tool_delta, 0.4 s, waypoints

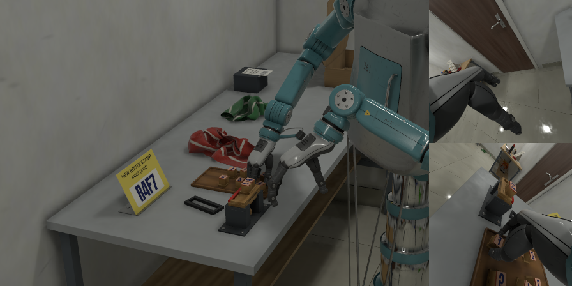R 94 955 1928, 0 100 0, -70 0 -71, 20, tips 15 22 124, 15 71 125, 7 44 74. L 146 698 1359, 0 100 0, 95 0 31, 96, tips 15 12 123, 21 -106 124, 4 -106 125. Base. Camera 984, -2 39 92, 100 5 0

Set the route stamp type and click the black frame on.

R500500500500500500489t500508500i500492500m500500500 L500500500
